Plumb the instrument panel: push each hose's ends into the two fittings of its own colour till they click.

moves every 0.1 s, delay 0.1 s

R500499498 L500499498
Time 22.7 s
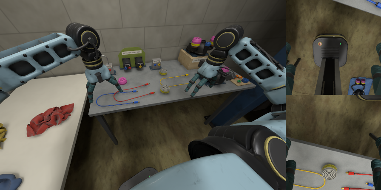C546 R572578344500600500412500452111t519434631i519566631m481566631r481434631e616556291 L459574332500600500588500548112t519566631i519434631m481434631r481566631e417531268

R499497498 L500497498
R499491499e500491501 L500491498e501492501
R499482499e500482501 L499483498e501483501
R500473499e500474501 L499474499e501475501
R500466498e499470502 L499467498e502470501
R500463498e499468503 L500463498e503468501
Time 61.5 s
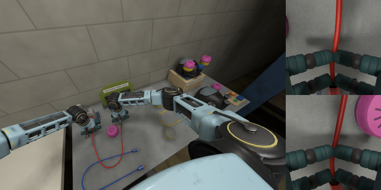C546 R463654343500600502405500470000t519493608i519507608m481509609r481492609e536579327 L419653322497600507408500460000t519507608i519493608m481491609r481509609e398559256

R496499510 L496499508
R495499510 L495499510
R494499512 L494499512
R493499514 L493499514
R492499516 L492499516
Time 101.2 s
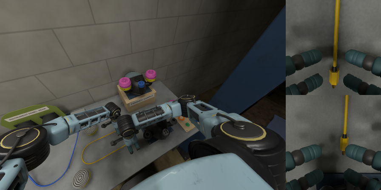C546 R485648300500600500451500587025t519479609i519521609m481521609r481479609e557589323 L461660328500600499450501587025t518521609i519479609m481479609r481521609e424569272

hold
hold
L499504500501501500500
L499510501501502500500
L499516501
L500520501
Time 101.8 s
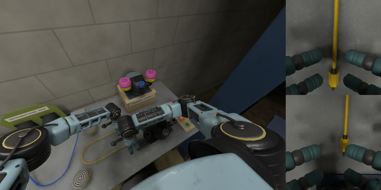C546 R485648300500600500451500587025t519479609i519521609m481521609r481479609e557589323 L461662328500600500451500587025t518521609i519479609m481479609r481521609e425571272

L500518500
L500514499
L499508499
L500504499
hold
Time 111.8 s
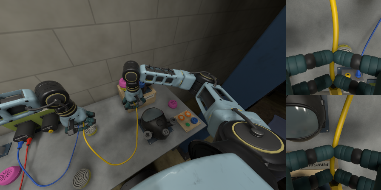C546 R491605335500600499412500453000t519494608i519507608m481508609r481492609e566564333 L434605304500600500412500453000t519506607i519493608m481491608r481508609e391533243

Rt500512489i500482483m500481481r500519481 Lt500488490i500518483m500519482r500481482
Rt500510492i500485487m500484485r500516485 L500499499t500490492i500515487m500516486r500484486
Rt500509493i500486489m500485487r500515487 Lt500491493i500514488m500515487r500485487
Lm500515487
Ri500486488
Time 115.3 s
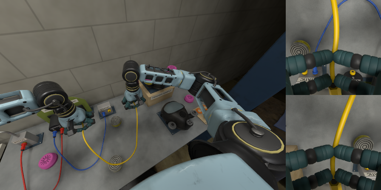C546 R490605335500600500412500452000t519494608i519507608m481509609r481491609e565564333 L433605304500600500412500452000t519506608i519493608m481491609r481508609e390533242

B501511500
B501511501
B502511501
B502511500
B501511500
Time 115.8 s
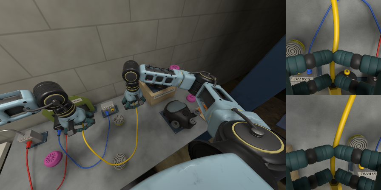C546 R490605335500600500412500452000t519494608i519507608m481509609r481491609e565564333 L433605304500600500412500452000t519506608i519493608m481491609r481508609e390533243

B501511500
B501510500
B501510500
B501510500
B502510500
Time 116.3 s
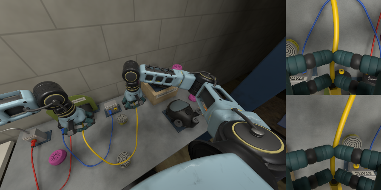C546 R490605335500600500412500452000t519494608i519507608m481509609r481491609e565564333 L433605304500600500412500452000t519506608i519493608m481491609r481508609e390533242

B502510500
B501509500
B501509500
B501509500
B501508500
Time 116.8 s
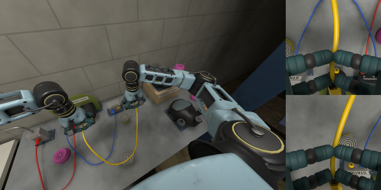C546 R490605335500600500412500452000t519494608i519507608m481509609r481491609e565564332 L434605304500600500412500452000t519506608i519493608m481491609r481508609e390533242

B501507500
B501507500
B501506500
B500505500
B500505501
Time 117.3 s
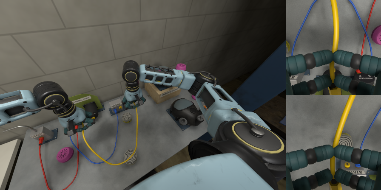C546 R491605335500600500412500452000t519494608i519507608m481509609r481491609e566564333 L434605304500600500412500452000t519506608i519493608m481491609r481508609e390533242

B501505500
B501504500
B500503500
hold
B500501500
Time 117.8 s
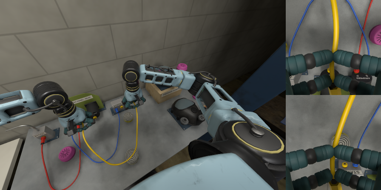C546 R491605335500600500412500452000t519494608i519507608m481509609r481491609e566564333 L434605304500600500412500452000t519506608i519493608m481491609r481508609e391533242

hold
hold
hold
hold
hold
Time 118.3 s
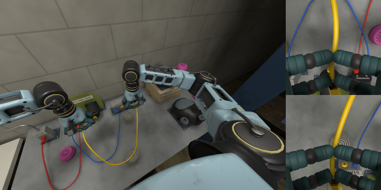C546 R490605335500600500412500452000t519494608i519507608m481509609r481491609e566564333 L433605304500600500412500452000t519506608i519493608m481491609r481508609e390533242

R494500502500501501500 L498500504500501500500
R486502505500502502500 L496502510501502500500
R475510509499505503500 L492510519501505500500
R466522512499507504500 L489521526501507501500
R464539512499510504500t500511491i500485486m500483484r500517484 L489538527501509501500
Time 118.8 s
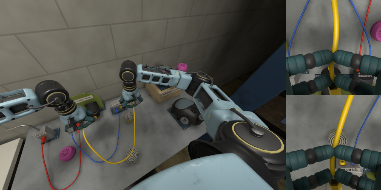C546 R484607338497600499410497456000t519494608i519507608m481509609r481491609e560566334 L431607309500600501410500456000t519506608i519493608m481491609r481508609e391535246

R466554511500510504500t500512489i500482483m500480481r500519481 L489553524501510501500t500489491i500516485m500518484r500482483
R473565509500509504500t500514487i500480479m500478477r500521477 L492564519502508501500t500487489i500519482m500520480r500480480
R480571507501506504500t500515485i500478476m500477474r500523474 L493570515502506501500t500486486i500521478m500522476r500478476
R486573507501504504500t500517483i500477472m500475470r500524470 L495571512502504500500t500484484i500522474m500524473r500477472
R491571507501502504500t500518480i500476468m500474466r500526466 L496569510502502500500t500483482i500524471m500525469r500475469
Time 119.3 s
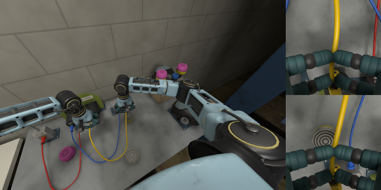C546 R473632342493600498406493466000t519494608i519507608m481508609r481492609e553576331 L428631317499600501406500465000t519506608i519493608m481491609r481508609e395547253

R494564507500501505500 L497562508t500482481i500524469m500525467r500475467
R497555506500500505500e495519491 L498554506502500501500
R498543504500500505500e497513493 L498542505
R499531503501500504500 L499531503502500501500
R500519502501500503500 L500518501
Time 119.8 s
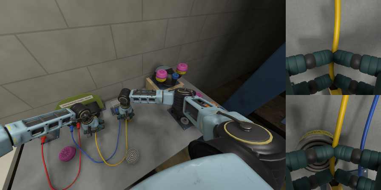C546 R471653344488599498407488467000t519494608i519507608m481508609r481492609e551583327 L427652321499600503406500466000t519506608i519493608m481491609r481508609e400559258

L500509500
Rt500516483i500477473m500476471r500524471 Lt500484484i500523473m500524472r500476471
Rt500515486i500479478m500478476r500522476 Lt500486487i500521478m500522477r500478476
Rt500512489i500482482m500481480r500519480 Lt500488490i500518483m500519482r500481481
Rt500510492i500485487m500484485r500516485 Lt500490492i500515487m500516486r500484485
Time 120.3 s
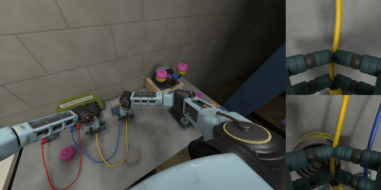C546 R471655345486599498407486466000t519494608i519507608m481508609r481492609e551584327 L426655321498600504406500465000t519506608i519493608m481491609r481508609e400561258

Rt500509493i500486489m500485487r500515487 L500499499501501500500t500491493i500514488m500515487r500485487
R499498501498502499500i500486488 L499499502501502500500
R498497503497503499500 L498499505501504500500
R496497505m500484486 L497500508
R496498507 L496500509
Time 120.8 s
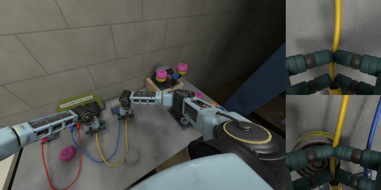C546 R470655346487599496406486469000t519494608i519507608m481509609r481491609e549584327 L426655323499600505405500468000t519506608i519493608m481491609r481508609e401561259

R495499508 L495500509
R495499509 L494499509
R493499511 L493499511
R492499514 L492499514
R492499516 L491499516
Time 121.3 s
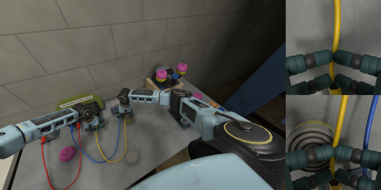C546 R468655350487599496406486469000t519494608i519507608m481509609r481491609e545583327 L423655327499600504405500469000t519506608i519493608m481491609r481508609e403563261

R491499518t500511491i500485486m500483484r500517484 L491499518t500490491i500515486m500517485r500483484
R491500518t500512489i500482483m500480481r500519481 L491500518t500488489i500518483m500519481r500481481
R491500518500500500500t500514487i500480479m500478477r500522477 L491500517t500486487i500520479m500521478r500479477
R492501517t500515484i500478475m500477473r500523473 L491501516t500485485i500522476m500523474r500477474
Rt500517483i500477472m500475470r500525470 Lt500483483i500523472m500524470r500476470
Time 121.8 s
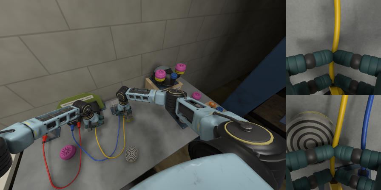C546 R464655356487599496406486469000t519494608i519507608m481509609r481491609e538583330 L420654333498600505405500469000t519506608i519493608m481491609r481508609e405565267

R493502516t500518480i500476468m500474466r500526466 Lm500524471
R494502512 L493502514t500485485i500522476m500523474r500477474
R497500506 L497501505t500486487i500520479m500521478r500479477
R500501501 L500500500t500488489i500518482m500520481r500480480
R500501500 L500500500t500489491i500516485m500518484r500482483
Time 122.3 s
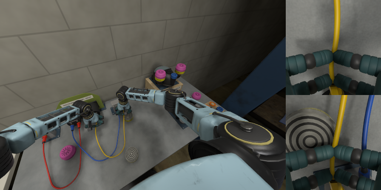C546 R465655356487599497406486469000t519494608i519507608m481508609r481491609e539583329 L420655333498600506405500469000t519506608i519493608m481491609r481508609e405565265

L500500500t500491493i500514488m500516487r500485487
Lt500492494i500512490m500513489r500487489
Lt500494496i500509493m500510492r500489492
Lt500496497i500506495m500508494r500492494
Lt500497498i500504497m500506496r500494496
Rt500518481i500476469m500475467 Li500505497
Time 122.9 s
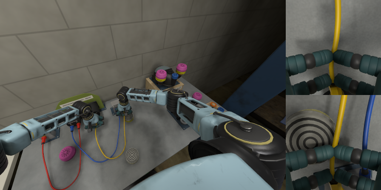C546 R466655353487599496406486469000t519494608i519507608m481508609r481491609e542583327 L421655331499600505405500469000t519506608i519492608m481490609r481509609e405564263

R499499502t500512487i500482479m500480477r500520477 L499499501t500501499i500501498m500502497r500498497
R499498502t500498497i500497494m500496493r500504493 Lt500508500i500493500m500495499r500506499
Rt500487501i500512501m500511500r500490500 Lt500513501i500488501m500490500r500511500
R500498501t500485502i500515502m500513500r500488500 L499498500t500512501i500488500m500489500r500511500
R500498500t500485503i500517503m500514501r500488501 L500499498i500490500m500492500r500510500
R502497497500500499500t500493501i500508502m500508501r500493501 L501498496i500496500r500505500
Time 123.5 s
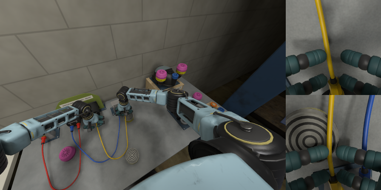C546 R466655353487599496406486469018t519482609i519516608m481517609r481483609e542583326 L422654330499600505405500469022t519519609i519481609m481481609r481518609e405563262

R502492496t500499500i500502500m500502500r500498500 L502492496499500500500i500499500m500499500r500501500
R502484496501500497500i500499500 L502483496i500501500
R503471491501500497500t500502500m500499500 L504470492e492479497
R506458484501500496500 L506458485499500499500
R510448473501500496500 L511449472
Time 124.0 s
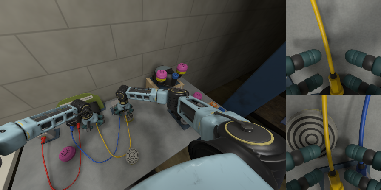C546 R467649351490599496405489469025t519479609i519521609m481521609r481479609e544581328 L423649329499600504405500469025t519521609i519479609m481479609r481521609e402558260

R515443463501500496500e520482510 L514444462498500499500
R518445455501500496500e521482509 L518445454
R520450451501500496500 L519449451
R520459453501500495500 L519459453498500500500
R518469458501500495500 L517469458497500499500
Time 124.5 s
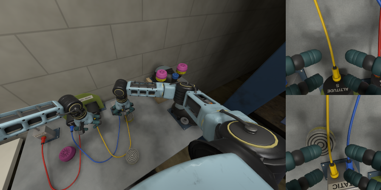C546 R472628337494600499405494469025t519479609i519521609m481521609r481479609e553574331 L428628314499600504405501469025t519521609i519479609m481479609r481521609e392544249

R514479467500500495500 L513479466
R510487475500500496500 L509487475
R506493485500500497500 L506493484
hold
R502498496
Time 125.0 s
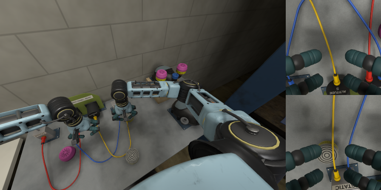C546 R477621326499600500405499469025t519479609i519521609m481521609r481479609e554573332 L433621303500600501405501469025t519521609i519479609m481479609r481521609e390541244

L501499498
hold
hold
hold
hold
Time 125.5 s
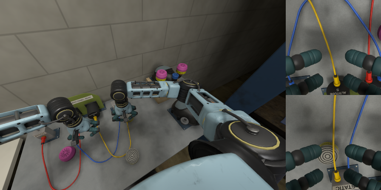C546 R477621326500600500405500469025t519479609i519521609m481521609r481479609e553573332 L433621302500600501405501469025t519521609i519479609m481479609r481521609e389541244

R501500499
hold
hold
hold
hold
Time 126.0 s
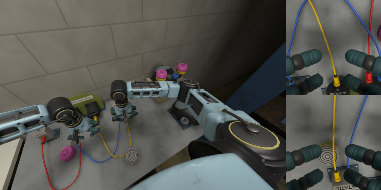C546 R477621326500600500405500469025t519479609i519521609m481521609r481479609e554573332 L433621302500600501405501469025t519521609i519479609m481479609r481521609e389541244

done
